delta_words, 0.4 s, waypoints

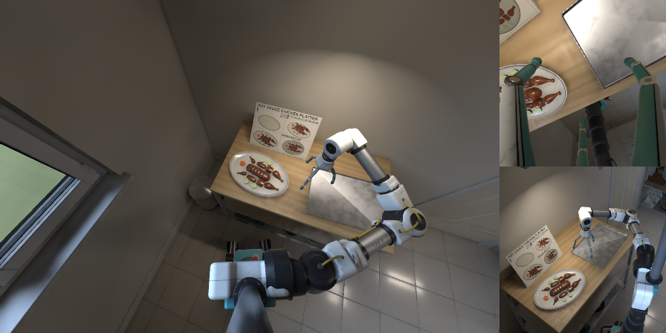R 339 838 400, 0 100 -1, 18 0 -98, 175, tips 0 -97 200, 84 48 200, -83 48 200. Base. Camera 1037, 0 87 49, 100 1 0

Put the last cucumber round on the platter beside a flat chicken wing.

done
